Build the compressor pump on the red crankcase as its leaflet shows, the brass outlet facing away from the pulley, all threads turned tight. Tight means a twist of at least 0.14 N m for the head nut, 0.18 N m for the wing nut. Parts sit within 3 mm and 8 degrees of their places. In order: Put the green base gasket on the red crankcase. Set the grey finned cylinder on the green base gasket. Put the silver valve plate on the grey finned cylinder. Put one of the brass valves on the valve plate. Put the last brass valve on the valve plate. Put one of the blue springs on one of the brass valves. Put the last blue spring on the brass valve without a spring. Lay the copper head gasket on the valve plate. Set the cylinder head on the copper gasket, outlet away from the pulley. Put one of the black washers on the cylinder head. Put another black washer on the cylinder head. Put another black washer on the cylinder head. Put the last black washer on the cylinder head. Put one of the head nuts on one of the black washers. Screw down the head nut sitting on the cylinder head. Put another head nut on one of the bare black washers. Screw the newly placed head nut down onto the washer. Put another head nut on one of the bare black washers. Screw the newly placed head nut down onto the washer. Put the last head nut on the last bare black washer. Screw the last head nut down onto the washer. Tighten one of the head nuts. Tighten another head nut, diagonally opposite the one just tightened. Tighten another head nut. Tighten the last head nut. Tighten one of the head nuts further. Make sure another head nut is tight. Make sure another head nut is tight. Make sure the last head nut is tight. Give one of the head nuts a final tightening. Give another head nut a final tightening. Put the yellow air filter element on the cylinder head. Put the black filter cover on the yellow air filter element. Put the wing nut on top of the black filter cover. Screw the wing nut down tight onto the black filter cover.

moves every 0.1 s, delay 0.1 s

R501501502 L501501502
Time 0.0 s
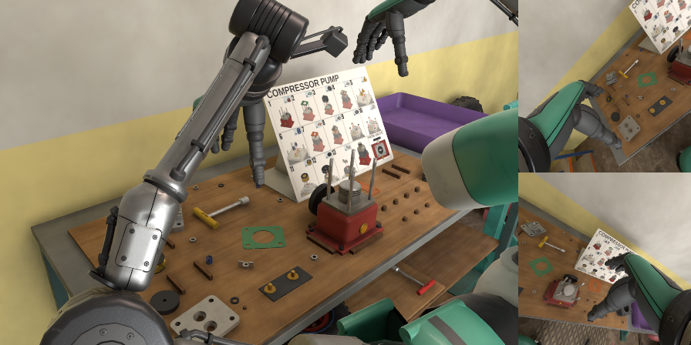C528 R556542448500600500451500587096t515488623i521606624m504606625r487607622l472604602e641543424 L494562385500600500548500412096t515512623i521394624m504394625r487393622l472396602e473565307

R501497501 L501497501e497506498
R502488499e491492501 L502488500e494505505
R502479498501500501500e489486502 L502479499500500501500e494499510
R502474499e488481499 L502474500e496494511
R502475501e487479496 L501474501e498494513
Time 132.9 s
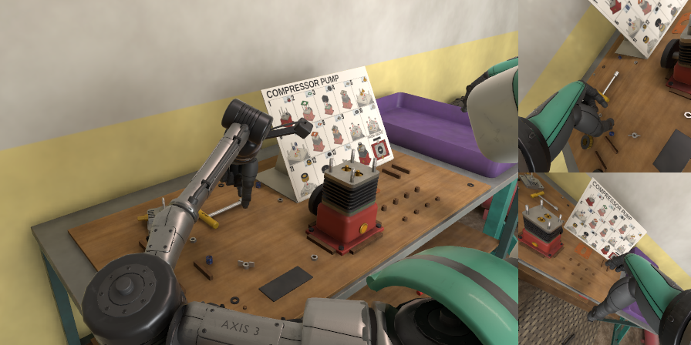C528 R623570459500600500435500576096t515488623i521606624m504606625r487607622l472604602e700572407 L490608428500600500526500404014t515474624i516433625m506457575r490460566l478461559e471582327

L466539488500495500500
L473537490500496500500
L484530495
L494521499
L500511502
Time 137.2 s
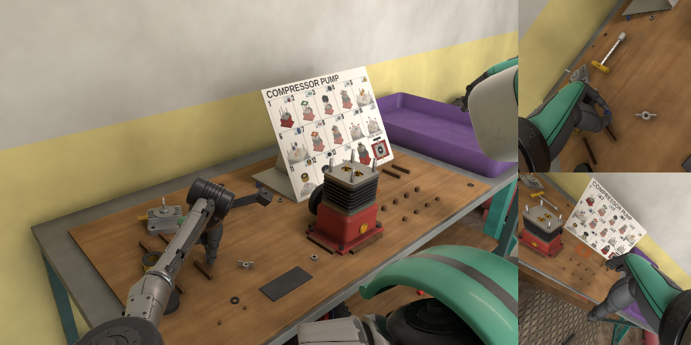C528 R623570459500600500435500576096t515488623i521606624m504606625r487607622l472604602e700571406 L477634423500600500533500406001t515465624i516442625m507456563r490457556l478458551e470588318

L512476505500502500500
L523467509500504500500
L533462512500506501500
L540460514499506500500
L542460515499507500500e502486521
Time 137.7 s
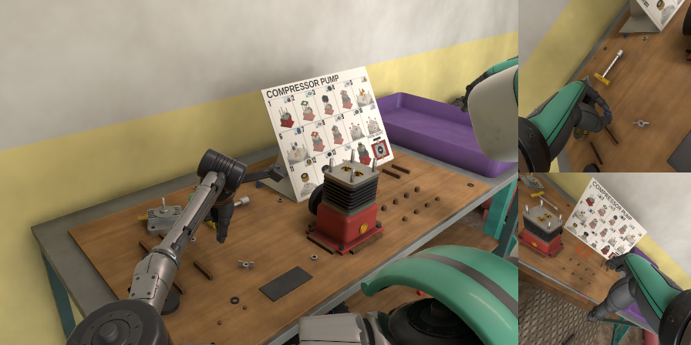C528 R623570459500600500435500576096t515488623i521606624m504606625r487607622l472604602e700571406 L487618426500600500527500404001t515465624i516442625m507455563r490457556l478458551e471584325

L543462516500507500500e504485523
L544464517500507500500e506486525
L546465519500506500500e509486529
L547468520500506500500e511484530
L548469521500506500500e514485531
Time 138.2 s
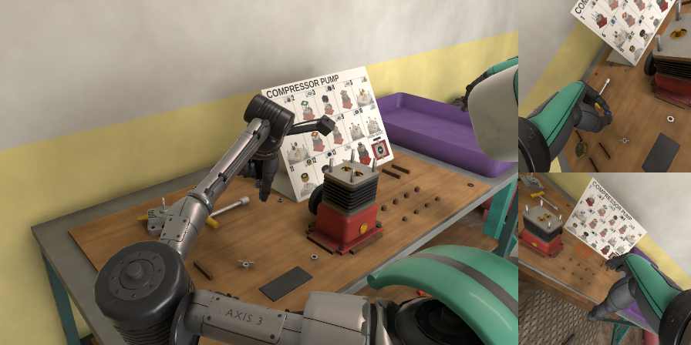C528 R623570459500600500435500576096t515488623i521606624m504606625r487607622l472604602e700572406 L509599434500600500516500401001t515465624i516442625m507455563r490457556l478458551e475577343

L548471521500505500500e517485531
L548472521500505500500e520484531
L549476523500504500500e522483529
L550481525500504500500t502489497i501510497
L549491526
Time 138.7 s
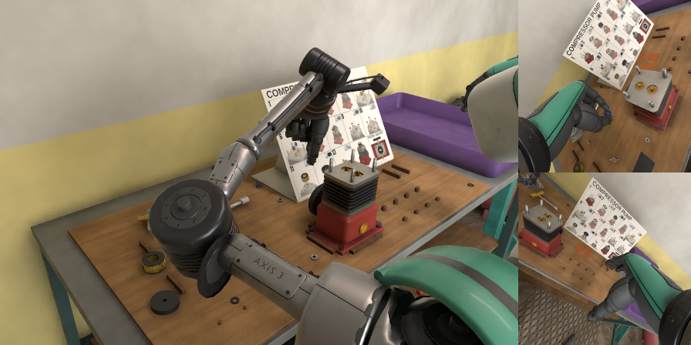C528 R623570459500600500435500576096t515488623i521606624m504606625r487607622l472604602e700571406 L533585444500600500507500400001t515465624i516442625m507455563r490457556l478458551e489568362

L544502524
L531512519
L518519512
L507521507
L503519503
